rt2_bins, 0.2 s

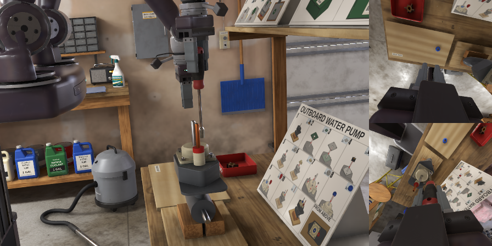R 437 -55 420, 0 -1 -100, 71 70 -1, 31. L 437 186 284, 1 0 -100, 0 -100 0, 19. Base. Camera 267 -1110 533, 12 97 -23, 99 -14 -7

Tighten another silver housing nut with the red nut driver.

0 128 127 127 128 128 128 254 128 128 128 128 128 128 204 128 128 128
